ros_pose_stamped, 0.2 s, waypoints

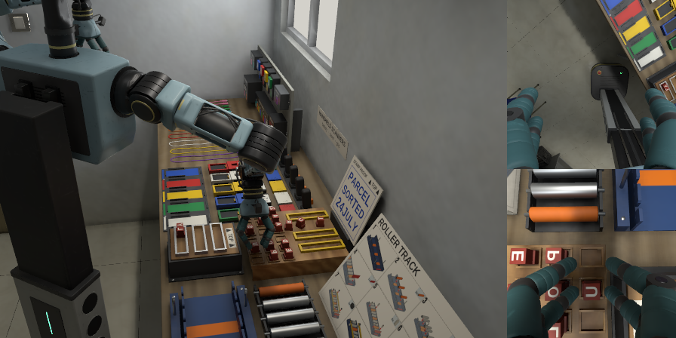R 244 -428 42, -37 -26 -89, -58 82 0, 30, tips 19 -23 131, 19 23 131, -19 23 131, -19 -23 131. L 352 213 464, 0 0 -100, 0 -100 0, 112, tips 19 66 131, 19 -66 131, -19 -66 131, -19 66 131. Base. Camera -768 -871 911, 79 36 -49, 42 -91 2
right_pose: {position: {x: 0.2441, y: -0.4280, z: 0.0419}, orientation: {x: 0.295, y: -0.926, z: 0.071, w: 0.223}}
right_gripper: {position: 0.0301}
right_thumb: {thumb_x: 0.0186, thumb_y: -0.0233, thumb_z: 0.1311}
right_index: {index_x: 0.0186, index_y: 0.0230, index_z: 0.1310}
right_middle: {middle_x: -0.0186, middle_y: 0.0230, middle_z: 0.1309}
right_ring: {ring_x: -0.0186, ring_y: -0.0226, ring_z: 0.1308}
left_pose: {position: {x: 0.3523, y: 0.2126, z: 0.4642}, orientation: {x: 1.000, y: 0.001, z: -0.001, w: 0.000}}
left_gripper: {position: 0.1117}
left_thumb: {thumb_x: 0.0186, thumb_y: 0.0661, thumb_z: 0.1310}
left_index: {index_x: 0.0186, index_y: -0.0661, index_z: 0.1310}
left_middle: {middle_x: -0.0186, middle_y: -0.0661, middle_z: 0.1310}
left_ring: {ring_x: -0.0186, ring_y: 0.0661, ring_z: 0.1310}
base: {forward: 0.0000, left: 0.0000, turn_left: 0.000}

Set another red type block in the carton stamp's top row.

right_pose: {position: {x: 0.2439, y: -0.4275, z: 0.0375}, orientation: {x: 0.296, y: -0.926, z: 0.069, w: 0.224}}
right_gripper: {position: 0.0295}
right_thumb: {thumb_x: 0.0186, thumb_y: -0.0208, thumb_z: 0.1311}
right_index: {index_x: 0.0186, index_y: 0.0206, index_z: 0.1310}
right_middle: {middle_x: -0.0186, middle_y: 0.0206, middle_z: 0.1309}
right_ring: {ring_x: -0.0186, ring_y: -0.0207, ring_z: 0.1308}
left_pose: {position: {x: 0.3522, y: 0.2124, z: 0.4642}, orientation: {x: 1.000, y: 0.000, z: -0.001, w: 0.000}}
base: {forward: 0.0001, left: -0.0001, turn_left: 0.001}
